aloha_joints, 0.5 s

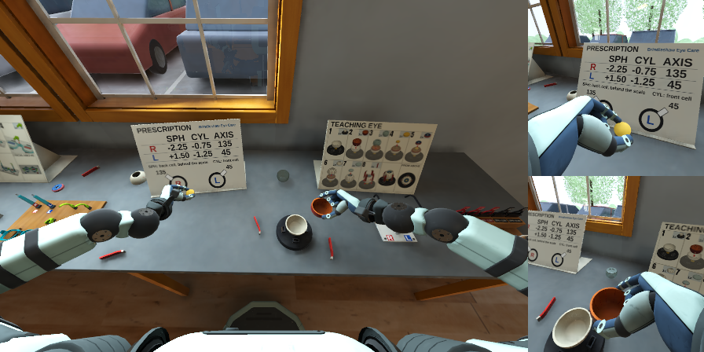R joints 96 86 74 132 27 7 -35, 429 -192 155, 1 70 -72, 100 -2 0, 39, tips 13 7 105, 13 80 106, 5 38 54, -8 36 48. L joints 93 81 74 135 30 49 -2, 491 261 149, 52 -52 -67, -71 -71 0, 13, tips 13 -22 104, 13 -58 105, 5 -37 57, -8 -35 50. Torso joints 738. Base. Head 0 49. Camera 131 0 648, 66 0 -75, 0 -100 0
[1.624, 1.409, 1.290, 2.350, 0.531, 0.853, -0.032, 0.16, 0.013, -0.022, 0.104, 0.013, -0.058, 0.105, 0.005, -0.037, 0.057, -0.008, -0.035, 0.050, 1.668, 1.507, 1.298, 2.310, 0.469, 0.121, -0.611, 0.49, 0.013, 0.007, 0.105, 0.013, 0.080, 0.106, 0.005, 0.038, 0.054, -0.008, 0.036, 0.048, 0.738, 0.000, 0.000, 0.000, -0.001, 0.850]

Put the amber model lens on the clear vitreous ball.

[1.624, 1.409, 1.290, 2.349, 0.530, 0.853, -0.033, 0.00, 0.013, -0.026, 0.103, 0.014, -0.054, 0.104, 0.005, -0.037, 0.057, -0.008, -0.035, 0.050, 1.616, 1.483, 1.244, 2.289, 0.387, 0.069, -0.735, 0.30, 0.013, 0.014, 0.104, 0.013, 0.073, 0.106, 0.005, 0.038, 0.054, -0.008, 0.036, 0.048, 0.738, 0.000, 0.000, 0.000, -0.002, 0.850]
